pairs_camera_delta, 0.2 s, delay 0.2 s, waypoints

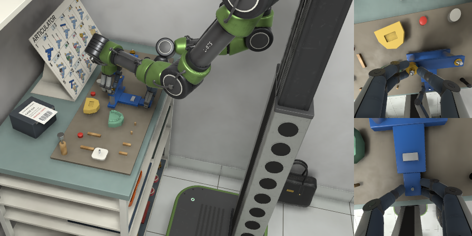R -118 -66 1611, -28 68 68, 21 -65 73, 28, tips 0 -23 145, 12 22 145, -12 22 145. L -250 -115 1541, -8 73 68, 43 -59 68, 14, tips 0 16 143, 12 -16 146, -12 -15 146. Base. Camera 1947, 8 -73 -68

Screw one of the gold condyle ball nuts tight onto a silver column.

R: position x=+1 y=+0 z=+1 rotation rx=+0.0 ry=-0.7 rz=-0.5 grip=-15 thumb thumb_x=+0 thumb_y=+24 thumb_z=-9 index index_x=+0 index_y=-20 index_z=-8 middle middle_x=+0 middle_y=-19 middle_z=-7 | L: position x=+2 y=+0 z=-1 rotation rx=-1.0 ry=+11.0 rz=+10.1 grip=-14 thumb thumb_x=+0 thumb_y=-20 thumb_z=-10 index index_x=+0 index_y=+19 index_z=-8 middle middle_x=+0 middle_y=+18 middle_z=-7 | base forward=-1 left=+0 turn_left=+0.0
